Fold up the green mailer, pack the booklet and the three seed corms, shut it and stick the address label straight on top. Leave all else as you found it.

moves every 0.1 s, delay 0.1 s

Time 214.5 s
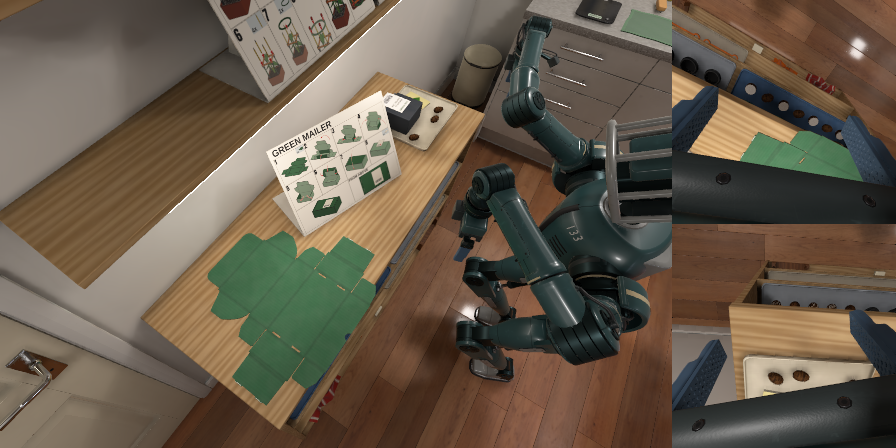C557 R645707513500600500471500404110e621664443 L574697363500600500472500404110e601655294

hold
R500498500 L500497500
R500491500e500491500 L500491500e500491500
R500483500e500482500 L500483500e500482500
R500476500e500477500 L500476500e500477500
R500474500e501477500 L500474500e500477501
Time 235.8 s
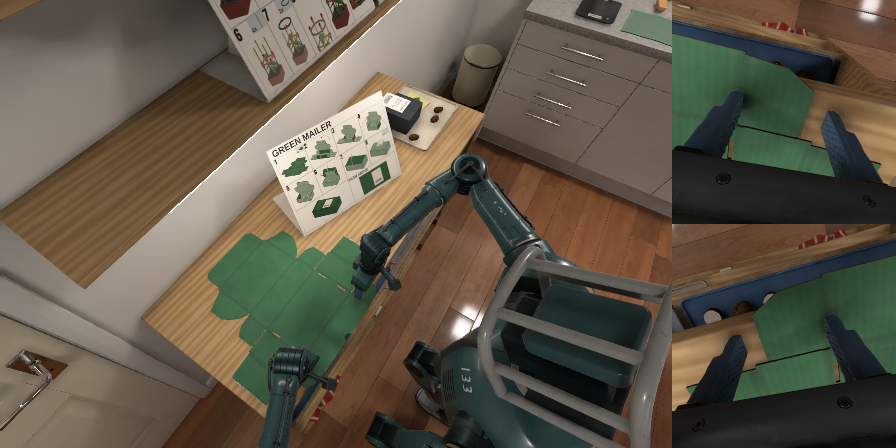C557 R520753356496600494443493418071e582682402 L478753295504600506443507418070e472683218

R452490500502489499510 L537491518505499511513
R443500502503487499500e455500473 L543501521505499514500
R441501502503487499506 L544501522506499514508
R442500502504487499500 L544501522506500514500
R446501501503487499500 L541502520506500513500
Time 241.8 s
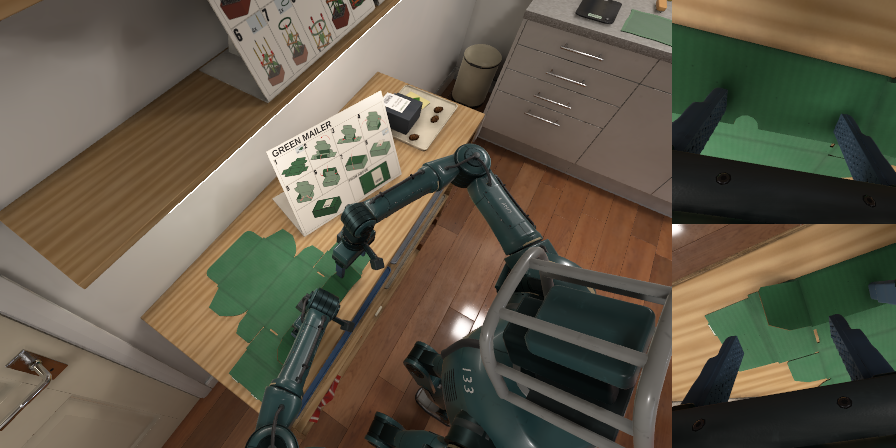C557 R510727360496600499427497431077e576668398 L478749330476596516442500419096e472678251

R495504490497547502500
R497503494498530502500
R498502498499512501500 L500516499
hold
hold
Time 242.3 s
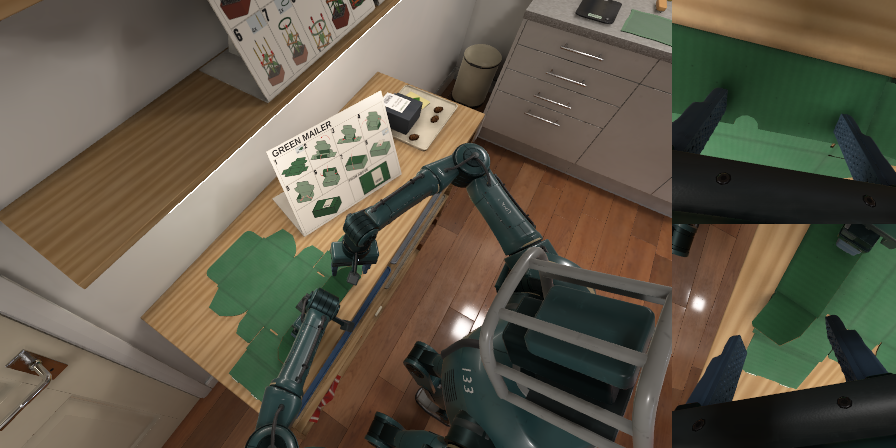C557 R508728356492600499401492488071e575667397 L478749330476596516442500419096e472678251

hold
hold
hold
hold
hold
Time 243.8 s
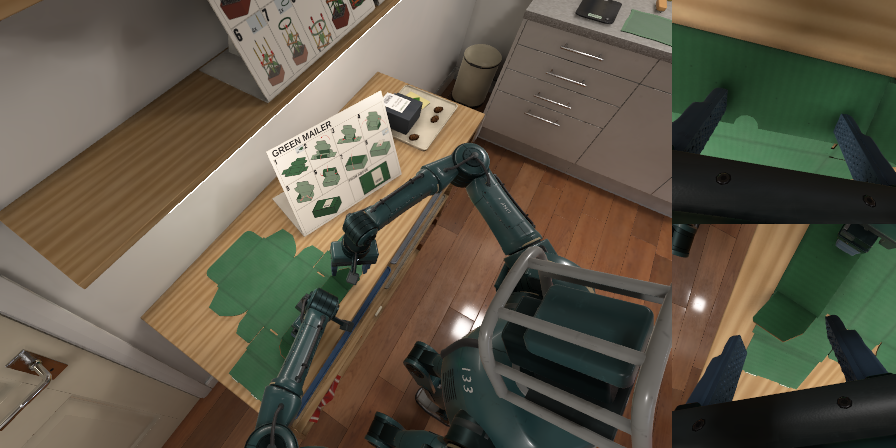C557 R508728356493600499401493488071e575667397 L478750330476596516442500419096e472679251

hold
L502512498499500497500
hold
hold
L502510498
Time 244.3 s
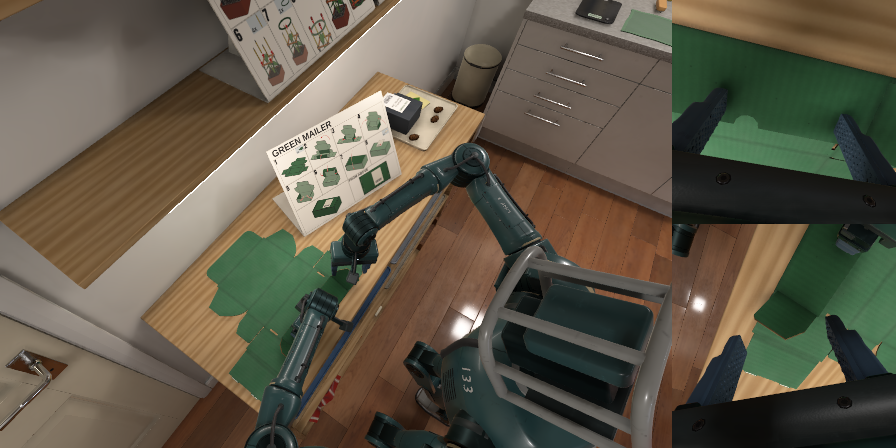C557 R508728356493600499401493488071e575667397 L478750331477596516442500419096e472679251

L502504497
L502497497
L503488497
L504479496
L506474495
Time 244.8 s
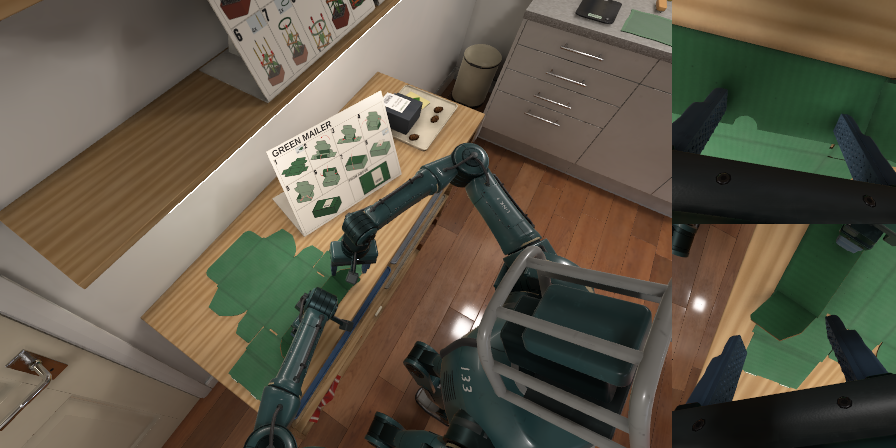C557 R508728356493600499401493488071e575667397 L478748330478596515442500419096e472678251

L505472492500498499497e501483491
R498502497 L501470481500492497500e500483481
R496503494 L495470472500484494489e500484474
R494504492 L491480470500471490500
R495504493 L491491474500459486488
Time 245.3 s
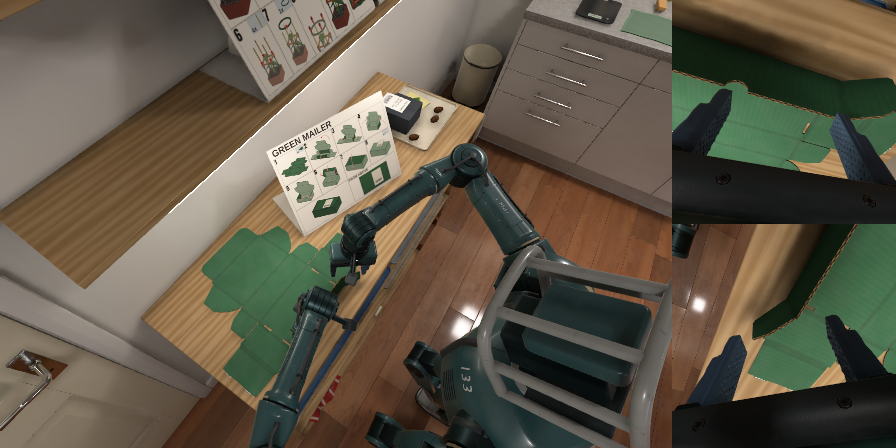C557 R507729355493600499401493488071e574667396 L479733322481597514452503413084e472670243

R495504493 L491499477500453484500
R495503493 L491500480501456484500
L494500487501472490500
R499501498 L498500495500489496500
hold
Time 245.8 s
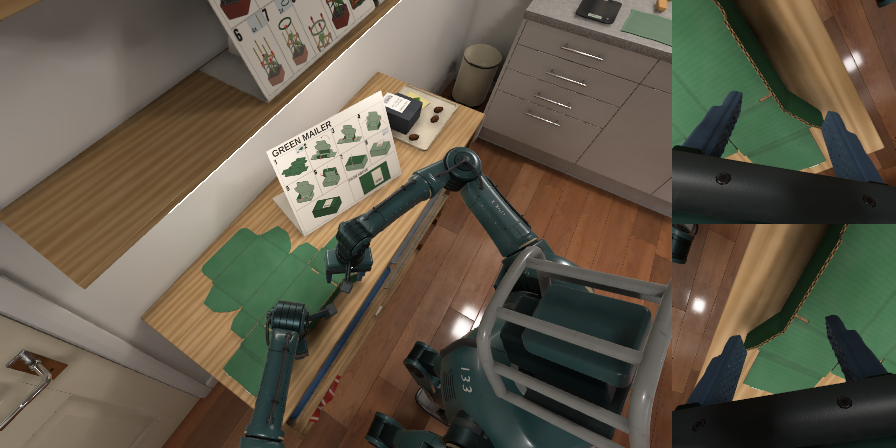C557 R505730351493600499401493488071e571668394 L475730311498600508522508403072e472672232

hold
R500513504500494500504 L495512498500509500504e500502499
R501526507500488500500e502510504 L492524497500515500500
R501533506500490500500e499514503 L494532498500512500500
R500530503500494500500e498513502 L497532499500507500500
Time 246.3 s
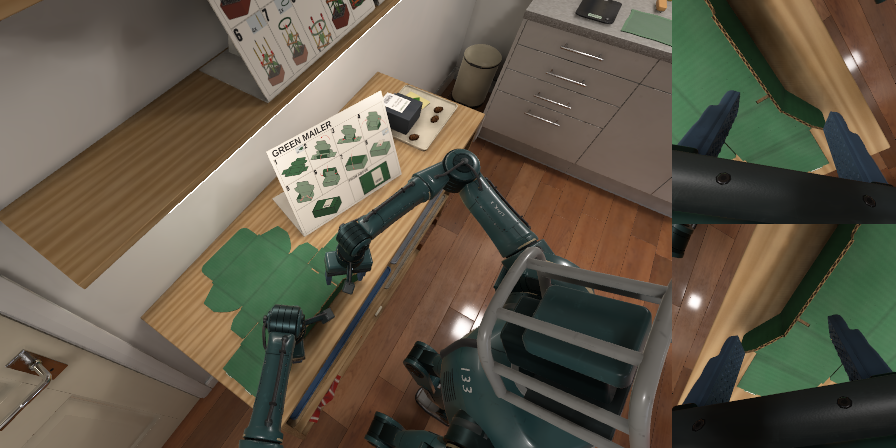C557 R505735353493600498402493480075e571670395 L473735310500600507512507401076e471673232

R501520503500486500500 L498522498500515501500
R501508505501474500500 L496508498500526501500
R499501507501470500500 L494500499501530500500
R497500508500472500496 L492500501500528500496
R495500507500474500500 L492500503500526500500
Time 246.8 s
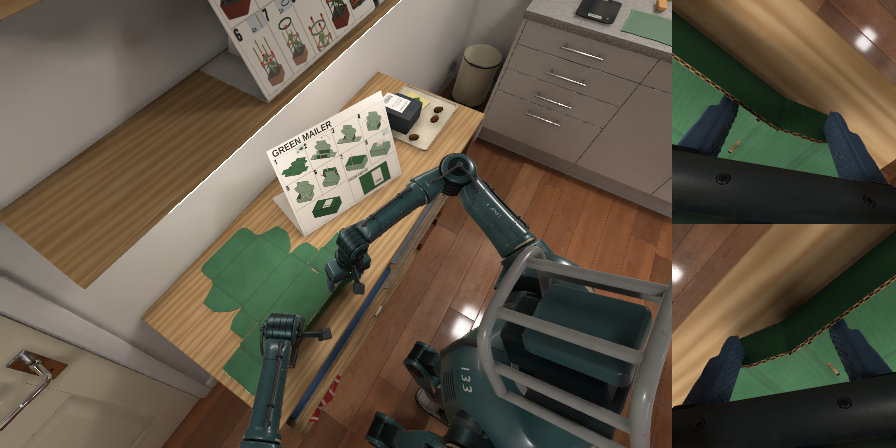C557 R505744355494600497414493449075e571675396 L471744310502600507478507403076e471678232

R493500506500474500490 L493500505500526500493
R492500503500474500500 L494500506501525500500
R491499502498476501497e496503498 L495499508503524499496
R490496499490477506500e507507505 L498496510510523492500
R490492497479478511504 L500492511517522483505
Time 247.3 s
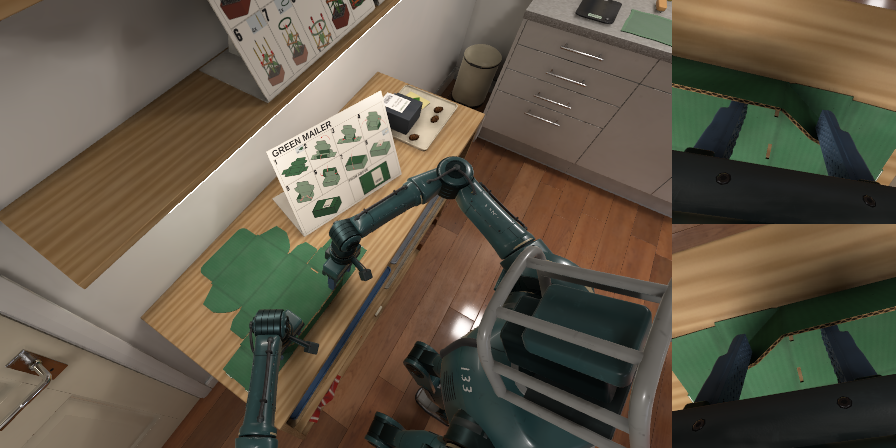C557 R502744358496600492446491417062e570678396 L468744312506600507437509423061e470681234

R493490496471478512500 L501489508520522476500
R497489496469476511504 L503488504520523474508
R502493497479473506500 L504492499512527481500e500513511
R506497497491469502503 L504496496505531492503e500502522
R508498496498467500500 L505498495501533499500
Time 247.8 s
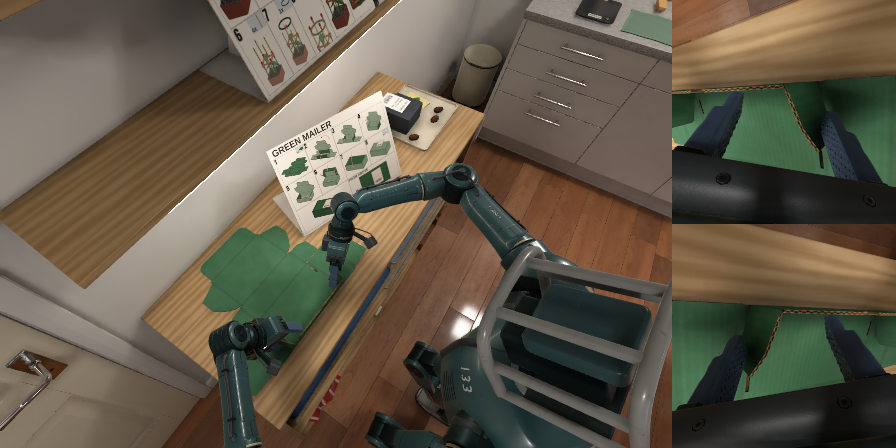C557 R499739356492585448487448416070e577690400 L469739315547585523424553461070e470690232

R508499497501467500500 L505499493500533501500
R508501497507467501500e478492486 L505502493500533507500
R507505498515469504494e482485488 L504505494500531516494
R503509497527482510500e493481496 L503510497501518529500
R498512496535496516487e501477500 L503514502504503538487
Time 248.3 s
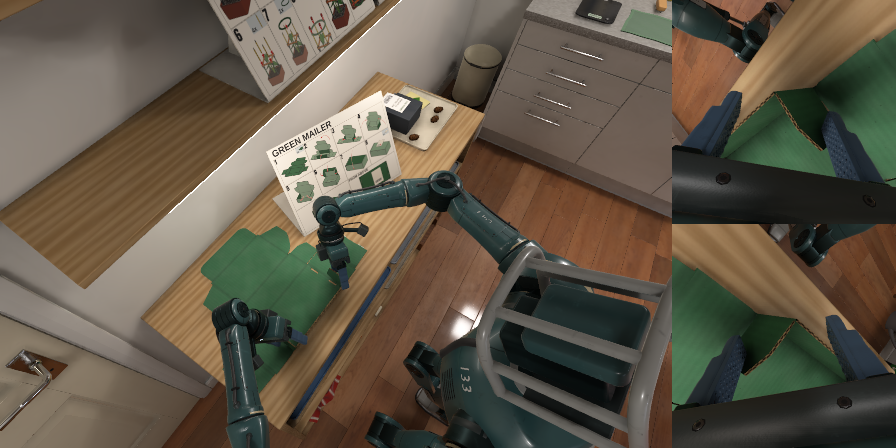C557 R503739355519589458537454419068e566688394 L471740312546589495412546510068e471688244

R492509494529502515500 L504510509506498532500
R488506492518500510475 L505506513504501520475
R489503494509487505500 L503503513502512510500
R494503495504474502490 L503502508501525505472
R498501495501468501481 L504501504501532501500e500499503
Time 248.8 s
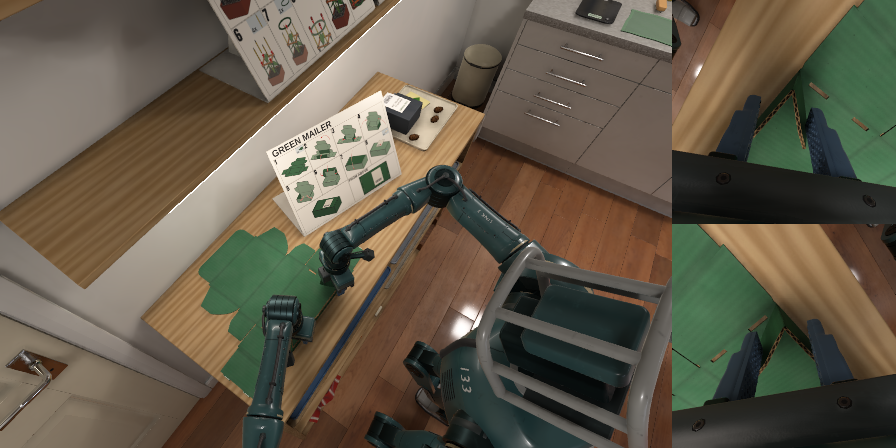C557 R500744352501600499550499414037e563681391 L473744316501600500402501521037e471683241

R499500494500469500472 L504500503501532500490e500499501
R500500495500479500500 L505500502500521500491e500499501
R500501495 L505501501500508500490e501500502
L503500501500501500500
R501500498500500500500 L501500500500500500496
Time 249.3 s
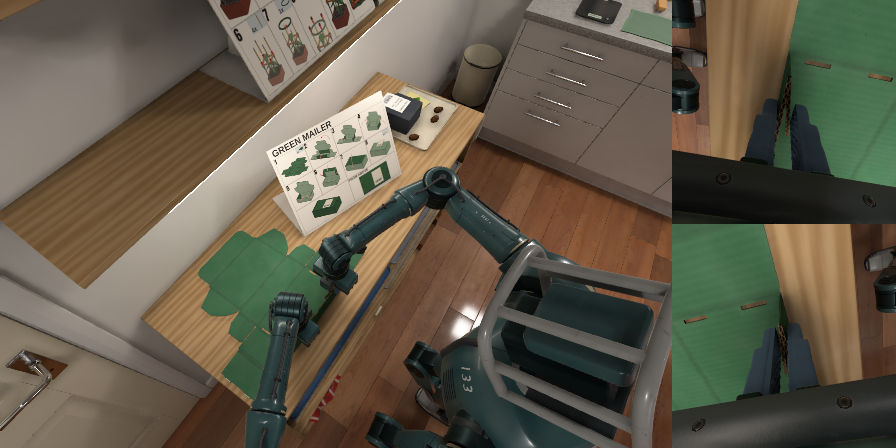C557 R499744350500600500581500441007e562681390 L475744317500600500419500559011e471682243

R501500498 L504500499500500499500
R503500497 L507500497
R506500496500499500500 L510500495500499499500
R507500496 L511500495
R508500495500499500500 L511500494500499499500
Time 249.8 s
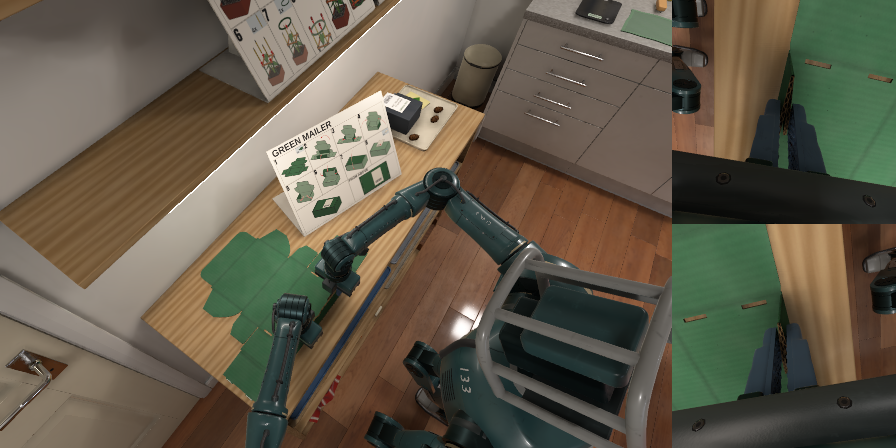C557 R501744348500600500582500442007e562682390 L477744316499600500418500557009e471682242

R507500495500499500500e502497502 L511500494500499499500
R507500496500499500500e504495503 L511500495
R506500496500499501500 L509500496500500499500
L506500497500500499500
hold
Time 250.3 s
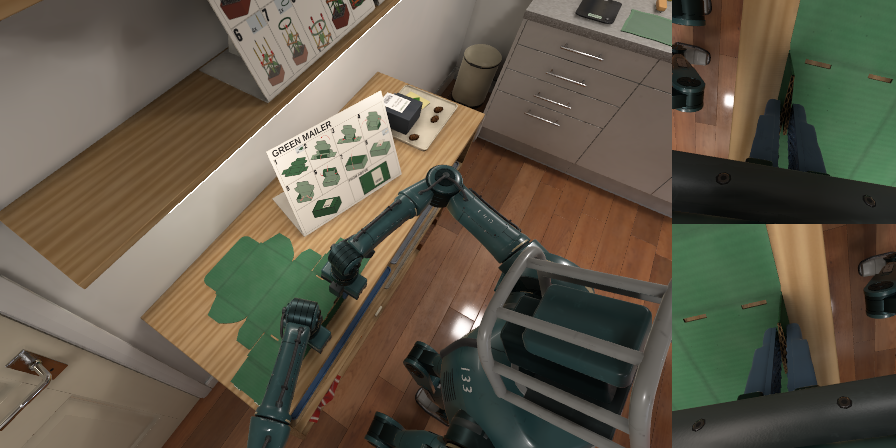C557 R505744346500600500583500444007e564680392 L481744313499600500417500555009e471682240

hold
R499500501500500500512 L501500501500501499510
R499500502500501500500 L499500500
R499500504500503500525 L496500499500498500520
R499500505500515500500 L494500499500486500500
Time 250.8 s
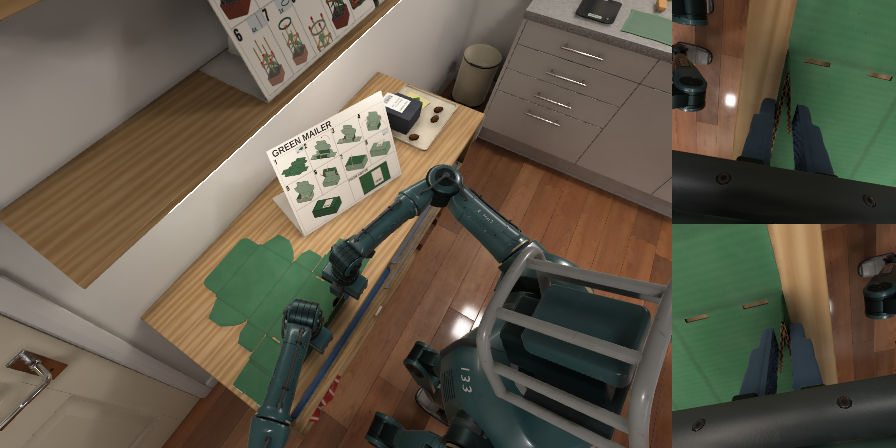C557 R505744346500600500583500444022e564680392 L482744313500600500417500555024e470682239

R499500505500528500521 L495500499500473500519
R500500505499535500500 L496500499500465499500
R501499505498536499516 L496500498499464497516
R502498506495530498500e508500506 L496499496499470494500
R504498506492522497508e511501508 L496497493500478491508
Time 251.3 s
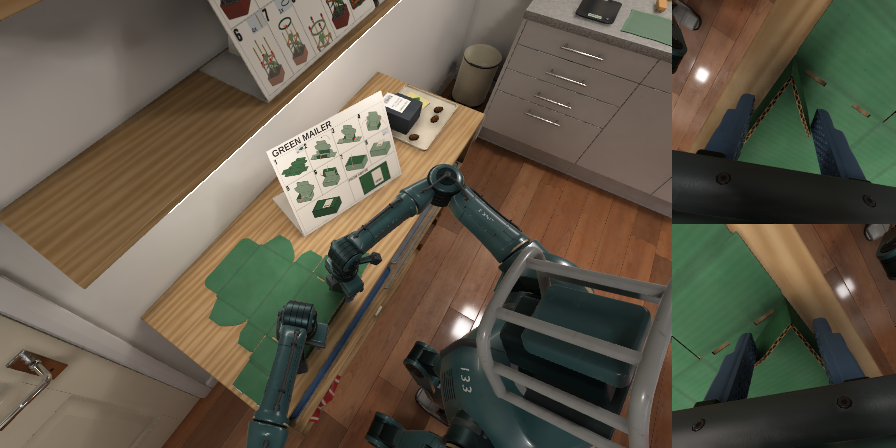C557 R505744349501600499550499413056e565681393 L479744312501600500401501513056e470683238

R507496507485515495500 L496495491501485485500
R509492508480510494500 L496491489502490479500
R507475513485510496500 L491475490501490485500
R502460516495514498504 L485461492500486495504
R493468522504524499500 L477468498497476503500e501482495
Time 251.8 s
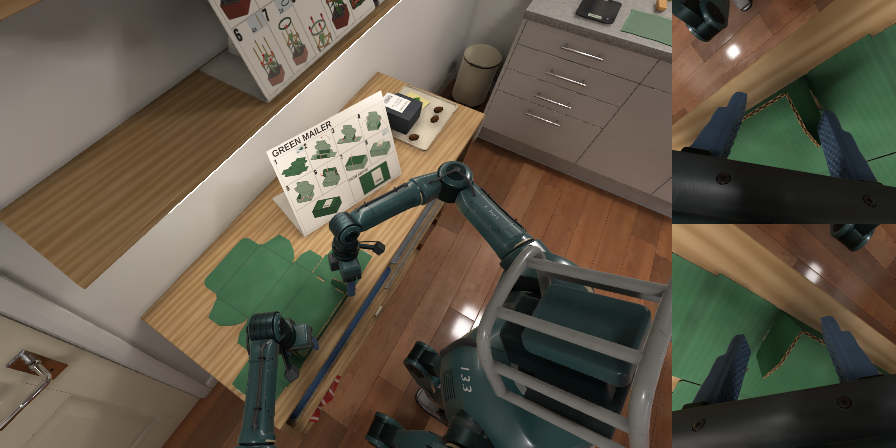C557 R508739353506597475522474406064e573683398 L477739308526597504405526484064e470685231

R485490528508534498500 L468489503495466507500e501486500
R480504533510540498500 L463504507494461508500e501490505
R479506533510540498500e494491495 L462507508494460509500
R474510532509533499500 L460511512495467508500
R468519532506524500503 L458519518497476505503
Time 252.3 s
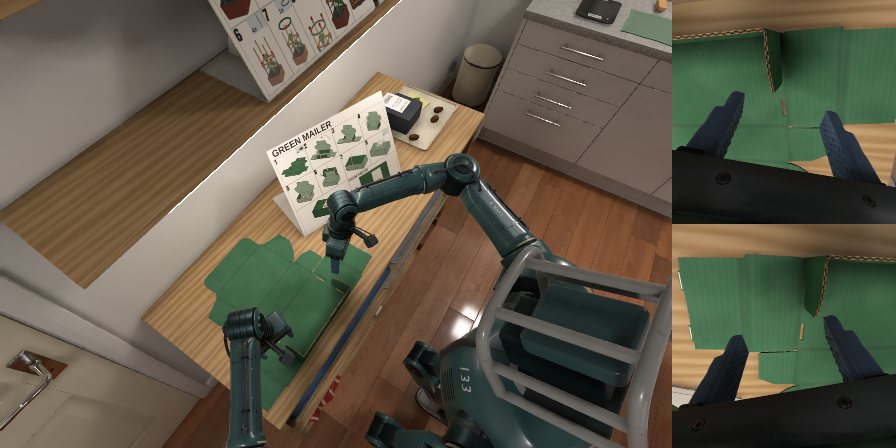C557 R501732367497599487465486407068e574677398 L461732309511599508428514432068e471678232

R461531533503513499500 L455531524499487503500
R457535532 L455536528500495501500
R470526520501500500500 L470527521
R487512508 L488512509
L499501502
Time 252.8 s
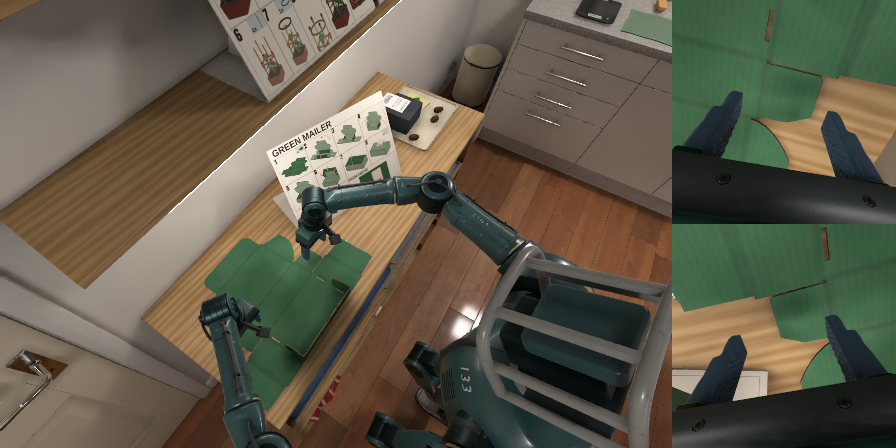C557 R482745382497600493444492417071e559684388 L440746320506600506445508417071e472685250

hold
R500501500 L500501501500500501500
hold
hold
hold
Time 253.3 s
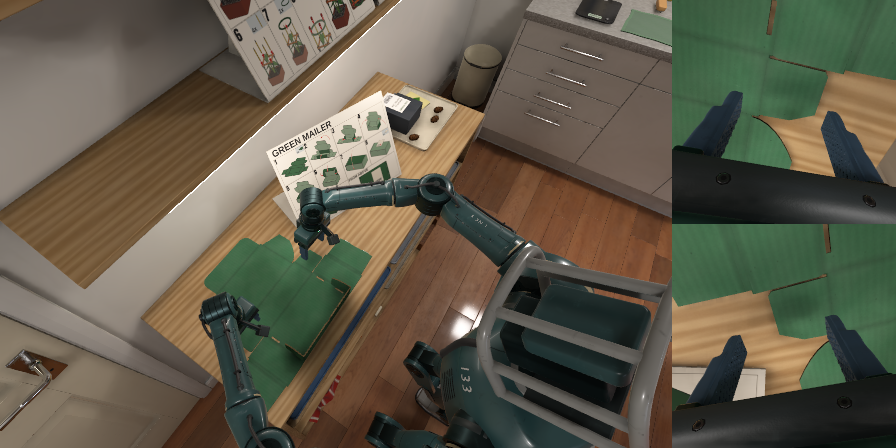C557 R482746383496600493445492417071e559684388 L439746320504600507445508417071e472685251

hold
R496517494 L497517493
R491531489500499500500e491513490 L496531489500499500500
R490528486 L499528494
R491511488 L504512505
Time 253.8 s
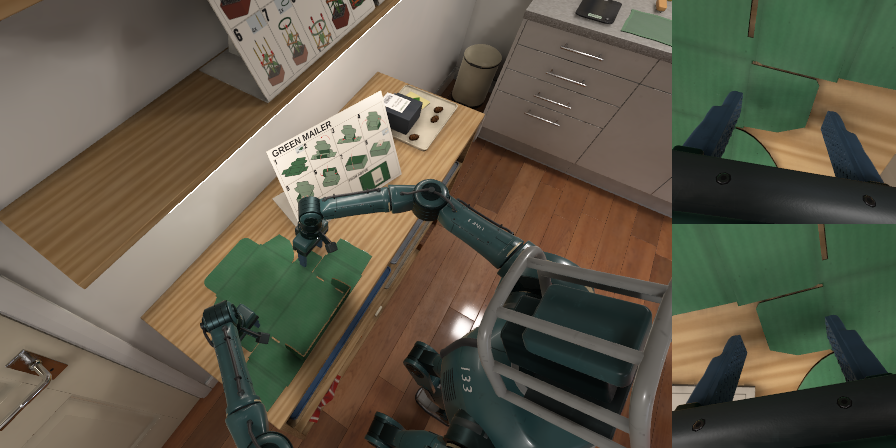C557 R480754380496600493445492417071e557687386 L438754317504600507445508417071e471688249

R494502490 L507502510
R495501492 L507502510
R496500495 L504501506
R498499498 L502500503
R499497498 L502497502
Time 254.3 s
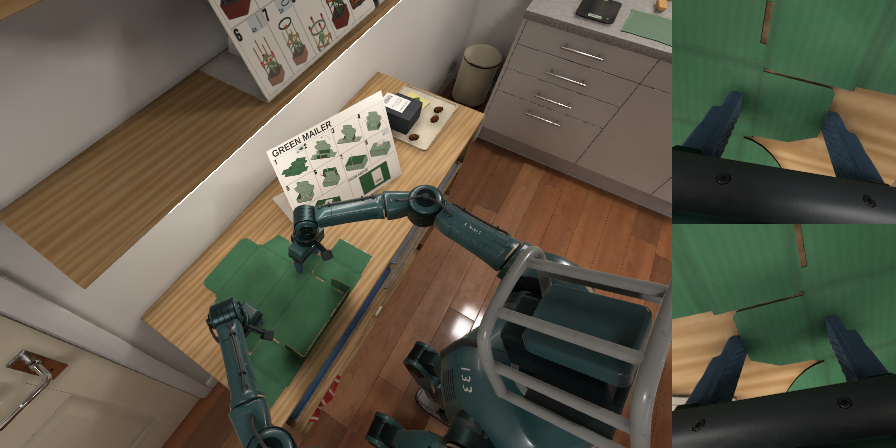C557 R478755376497600494445493417072e554689383 L440755320503600506446507416072e472689251

R499493499 L502494502
R499489498 L502490503
R498486496 L503487504
R496484494499500501500 L504484506501500499500e500490502
R494482491 L506481509e501489505
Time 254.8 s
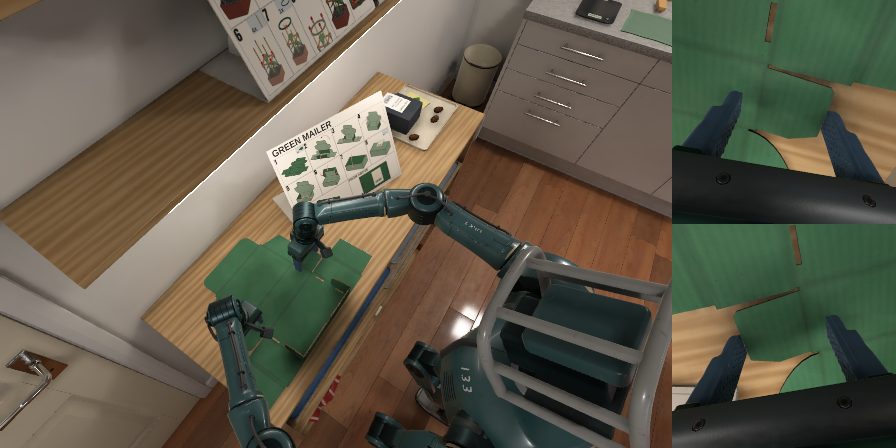C557 R477751376496600494445493417072e554687383 L440751321504600506446507416072e472688251

R493482488498500502500 L508481512502501498500e502491504
R493485489497500502500 L508486511502501498500e502494503
R503496503498499501500e503496505 L498496496501501499500
R513509519501499499500 L487509481499500500500
R514521523 L485521478
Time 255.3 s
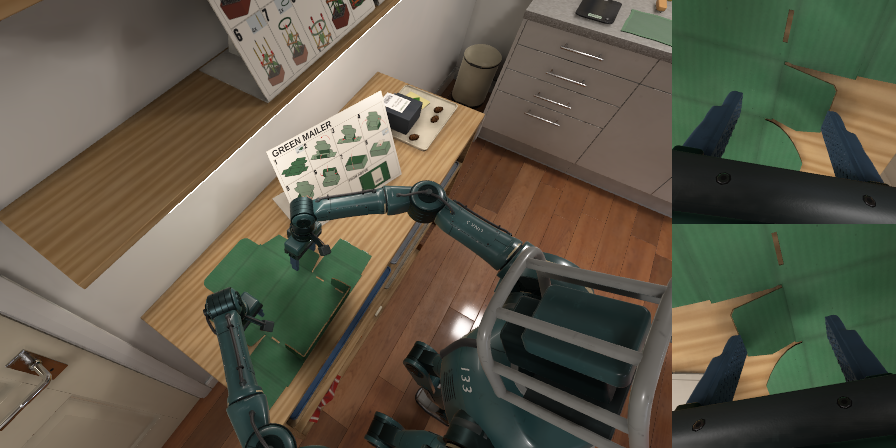C557 R477745375495600493446491416071e553684382 L441745321505600507445508417071e472684252

R508529512 L493529488
R498522497 L502521504501500500500
R491509487 L508508514
R492503488505500497500 L509496513
R497505496510501493500 L506492507
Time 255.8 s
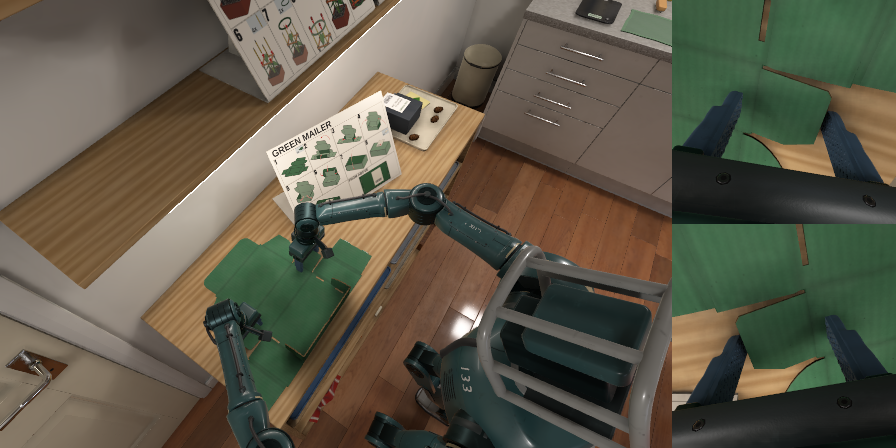C557 R477754376496600494446493416071e555688384 L440754321505600507446509417071e472688250

R499504499509501494500 L505488507
R499502498504500498500 L507486512501501499497
L511486517504501497500
L513488520508500495487
L512491518514500491500
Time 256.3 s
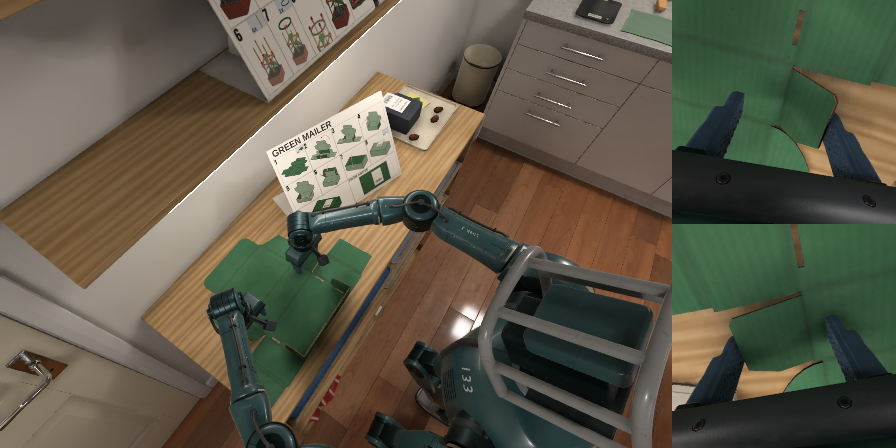C557 R477755376502600504445504416071e550688378 L444747326506599510446512417064e472686253

L509492515519500487482
L507496511523500484500
R500504499 L505500509523500484484e499521478
L504505507519500487500
L503509507515500491497
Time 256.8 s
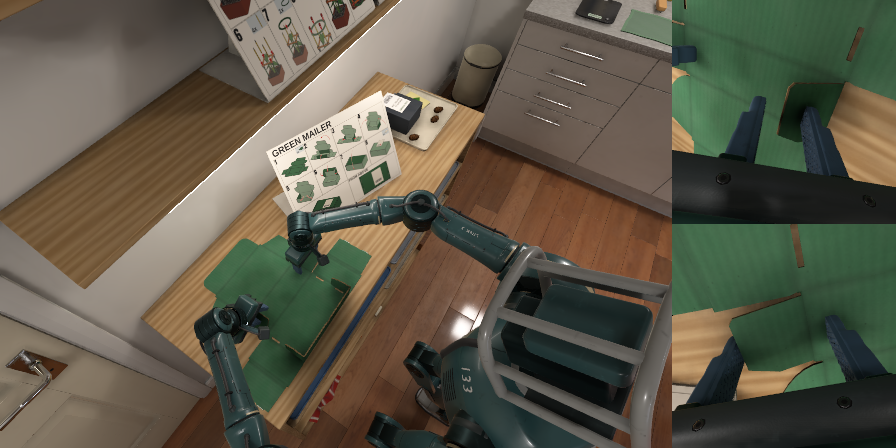C557 R477755376502600504445504416071e550688378 L448745332529586543454552428031e471693245

L504513508510500494500
L505514508506500496500
L504514507
L502511503
L499500498497500502500
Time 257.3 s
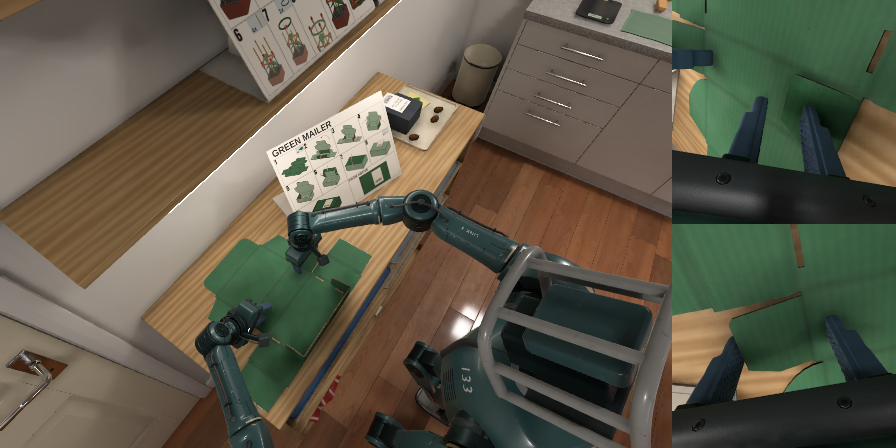C557 R477755376502600503445504416071e550688378 L450750336535576554458564436030e472701244

L496492494492500505515
L493489489485500509500
R500503499500500500500 L492492488479500513518
R500500499496500502500 L492504489476500516500e500474521
R500497499492500505500 L493514491477500516500e502480525
